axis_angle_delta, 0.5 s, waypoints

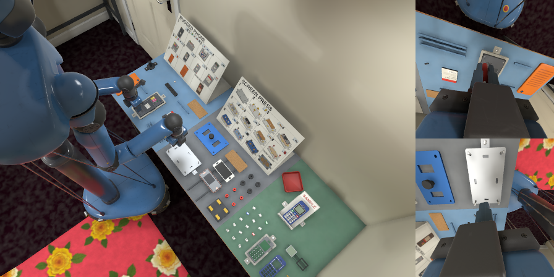R 367 -271 135, 0 0 -100, -99 -15 1, 0. L 319 41 97, 1 0 -100, -12 99 0, 13. Base. Camera 151 -775 1407, 25 31 -92, 79 -62 0

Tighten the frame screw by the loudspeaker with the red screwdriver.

right position: 0.0 0.0 0.0; rotation: 0.06 -0.04 -1.00 0.7; gripper: 0.0
left position: 0.0 -0.1 0.2; rotation: 0.00 0.02 1.00 42.5; gripper: 0.0
base: 0.0 0.0 0.0
